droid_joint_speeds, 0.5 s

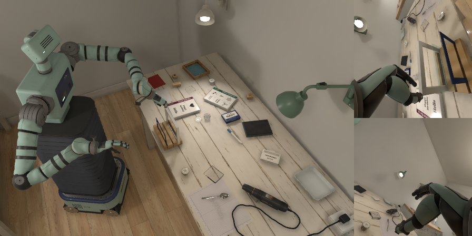R joints -4 58 -6 138 0 -47 86, 460 -297 271, 76 13 -64, 65 -6 76, 73, tips 13 -3 104, 18 82 105, 3 82 106. L joints 81 32 -72 83 72 -99 78, 593 79 194, 4 41 -91, -97 24 7, 9, tips 12 -24 105, 13 -55 105, 5 -36 62. Torso joints 270. Base. Camera 896 -1152 1462, -12 66 -74, 99 12 -6

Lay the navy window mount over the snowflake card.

[0.00, 0.00, 0.00, 0.00, 0.00, 0.00, 0.00, 0.09, 0.000, 0.000, 0.000, 0.000, 0.000, 0.000, 0.000, 0.000, 0.000, 0.02, -0.19, 0.06, -0.14, 0.05, -0.22, 0.66, 0.89, 0.000, 0.000, 0.000, 0.000, 0.000, 0.000, 0.000, 0.000, 0.000, 0.000, 0.000, 0.000, 0.000]
